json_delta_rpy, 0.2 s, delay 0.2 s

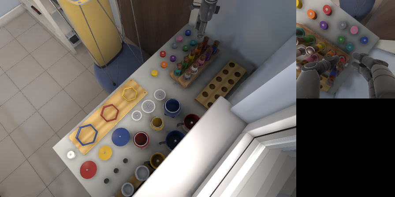R 624 182 917, 1 -1 -100, -46 89 -1, 35, tips 0 -30 177, 15 28 178, -15 28 178. Base. Camera 866 -471 1655, -26 24 -94, 76 65 -4

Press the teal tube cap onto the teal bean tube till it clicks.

{"arm": {"position": {"x": -3.7, "y": 2.5, "z": -29.2}, "rotation": {"roll": 0.1, "pitch": 0.2, "yaw": -0.7}}}
